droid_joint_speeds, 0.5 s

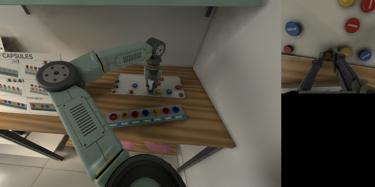R joints -55 110 83 105 69 91 -62, 698 -5 836, 0 0 -100, 19 -98 0, 22. Torso joints 515. Base. Head 6 45. Camera 238 9 1247, 71 8 -70, 11 -99 0

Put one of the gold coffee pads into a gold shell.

[-0.29, -0.02, -0.32, 0.21, -0.11, 0.20, 0.69, 1.00, 0.000, 0.000, 0.000, 0.000, 0.00, 0.00]
